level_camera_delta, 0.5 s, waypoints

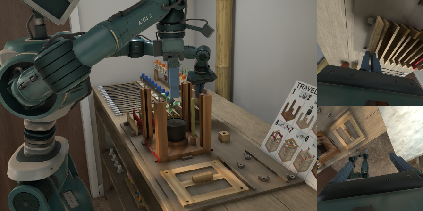R 25 242 833, -1 100 0, 3 0 -100, 110. L 164 504 1566, -8 97 24, -95 0 -32, 7. Base. Camera 638, -1 33 94, 100 4 0

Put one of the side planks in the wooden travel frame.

R500500500 L495367372500499500494 B500500500
